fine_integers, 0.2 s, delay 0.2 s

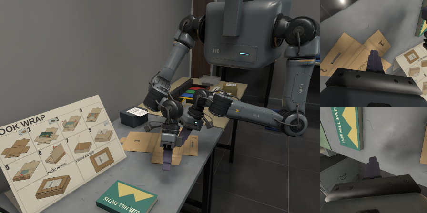R 534 11 875, 40 20 -90, -76 -47 -44, 0. L 363 -57 877, 40 -24 -89, 84 -31 46, 0. Base. Camera 1036 458 1392, -67 -63 -38, -68 74 -2
53406,1085,87483,-23812,13492,-3619,0,36262,-5697,87667,22218,15194,2735,0,0,0,0

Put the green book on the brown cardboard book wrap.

58470,-3073,87541,-26572,8514,-4686,0,44412,-1741,87789,24632,11810,5546,33,9,-6,3
